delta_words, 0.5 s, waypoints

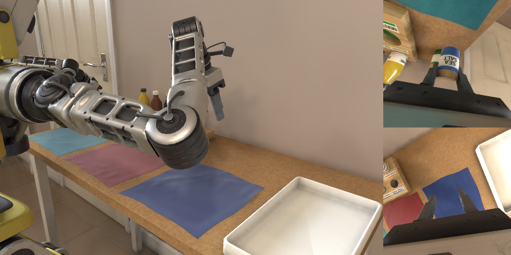R 49 223 756, 28 94 20, 59 0 -81, 54. L -401 338 1323, 36 76 53, -83 0 56, 41. Base. Camera 426, 0 33 94, 100 0 0

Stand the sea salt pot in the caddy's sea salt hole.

R right 0 L right 113 up 38 near 152 cw 11 close 10 B500500500
